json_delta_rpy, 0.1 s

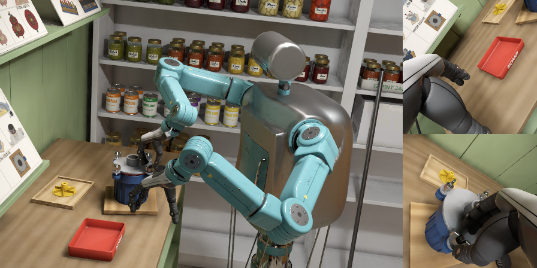R 441 -126 1040, 0 0 -100, 62 -79 0, 28, tips 15 25 125, 24 67 125, 6 69 125. L 529 291 1089, 0 0 -100, -71 71 0, 96, tips 15 12 123, 21 -106 124, 4 -106 125. Base. Camera 861 1459 1760, -33 -88 -35, -94 31 9

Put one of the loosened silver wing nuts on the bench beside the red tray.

{"right": {"position": {"x": -0.2, "y": 0.3, "z": -3.1}, "grip": 0.21, "thumb": {"thumb_x": -1.0, "thumb_y": -11.3, "thumb_z": 3.0}, "index": {"index_x": 1.0, "index_y": 4.8, "index_z": 0.8}, "middle": {"middle_x": 0.0, "middle_y": 4.6, "middle_z": 1.8}}}
